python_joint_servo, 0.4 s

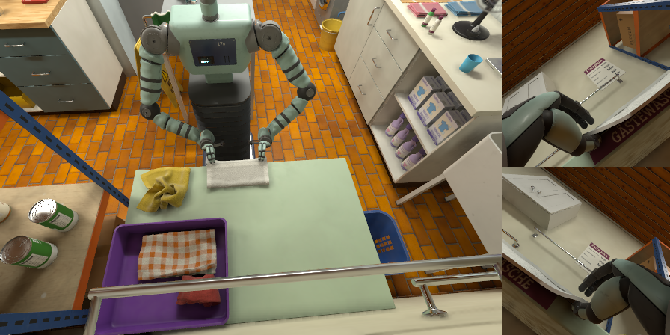R joints 35 26 -76 87 -65 -92 151, 483 -38 851, 96 21 -17, 17 0 98, 18, tips 13 26 104, 18 55 105, 4 57 105. L joints 28 45 -70 94 -71 -88 163, 484 174 849, 96 -21 -18, -18 0 -98, 18, tips 13 -26 104, 18 -55 105, 4 -58 105. Torso joints 241. Base. Camera 1023 79 1716, -50 5 -86, 8 100 1
right.servo_j([0.603, 0.456, -1.324, 1.511, -1.134, -1.599, 2.639])
right.gripper.move(0.018)
right.move_thumb(0.013, 0.026, 0.104)
right.move_index(0.018, 0.055, 0.105)
right.move_middle(0.004, 0.057, 0.105)
left.servo_j([0.482, 0.790, -1.224, 1.639, -1.231, -1.534, 2.849])
left.gripper.move(0.018)
left.move_thumb(0.013, -0.026, 0.104)
left.move_index(0.018, -0.055, 0.105)
left.move_middle(0.004, -0.058, 0.105)
torso.move(0.241)
base.move(0.000, 0.000, 0.000)

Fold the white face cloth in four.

right.servo_j([0.598, 0.455, -1.325, 1.509, -1.130, -1.592, 2.637])
right.gripper.move(0.010)
right.move_thumb(0.013, 0.028, 0.104)
right.move_index(0.018, 0.050, 0.105)
right.move_middle(0.004, 0.050, 0.105)
left.servo_j([0.479, 0.788, -1.224, 1.638, -1.223, -1.524, 2.849])
left.gripper.move(0.010)
left.move_thumb(0.013, -0.028, 0.104)
left.move_index(0.018, -0.050, 0.105)
left.move_middle(0.004, -0.052, 0.105)
